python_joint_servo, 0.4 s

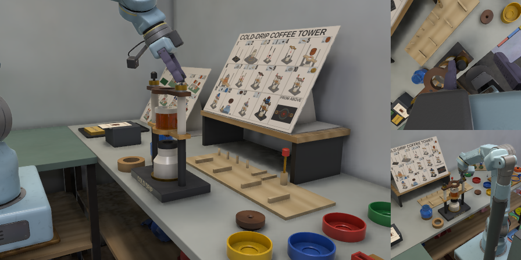R joints 41 4 35 121 -41 37 41, 492 -98 1098, 42 -28 -86, -55 -84 0, 64. Torso joints 500. Camera 115 -840 1146, 48 85 -21, 87 -49 0
arm.servo_j([0.710, 0.077, 0.618, 2.105, -0.715, 0.649, 0.720])
arm.gripper.move(0.064)
torso.move(0.500)

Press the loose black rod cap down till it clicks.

arm.servo_j([0.708, 0.075, 0.619, 2.100, -0.713, 0.657, 0.715])
